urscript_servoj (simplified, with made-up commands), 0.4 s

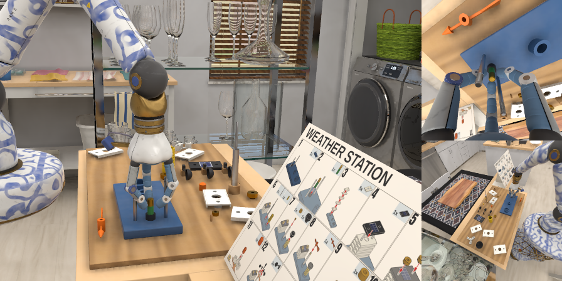R joints 11 28 -28 114 21 43 -84, 410 -229 955, 1 2 -100, 85 53 2, 22, tips 0 -19 146, 17 9 147, -17 9 147. Torso joints 580. Base. Camera 281 -1132 1336, 26 93 -27, 96 -26 3
servoj([0.1910, 0.4958, -0.4909, 1.9819, 0.3715, 0.7480, -1.4627])
rq_move(215)
set_thumb([0.000, -0.019, 0.146])
set_index([0.017, 0.009, 0.147])
set_middle([-0.017, 0.009, 0.147])
set_torso([0.580])
set_base([0.000, 0.000, 0.0000])

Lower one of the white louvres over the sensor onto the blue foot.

servoj([0.1475, 0.3925, -0.5352, 1.9369, 0.2862, 0.8817, -1.3877])
set_index([0.016, 0.009, 0.147])
set_middle([-0.016, 0.009, 0.146])
set_base([0.000, 0.000, 0.0001])
